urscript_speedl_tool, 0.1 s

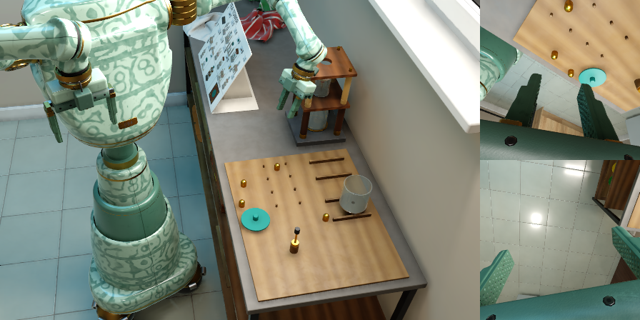R -306 736 839, 0 100 -1, 85 0 53, 110. L 179 1044 1289, -30 93 -23, 60 0 -80, 42. Base. Camera 1314, 2 70 71, 100 -3 0

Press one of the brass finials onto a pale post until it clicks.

speedl(in_tool([0.000, 0.000, 0.000, 0.00, 0.00, 0.00]), a=5) # right
rq_move(0) # right
speedl(in_tool([0.071, 0.012, 0.218, 0.02, -0.04, 0.11]), a=5) # left
rq_move(159) # left
set_base([0.000, 0.000, 0.00])
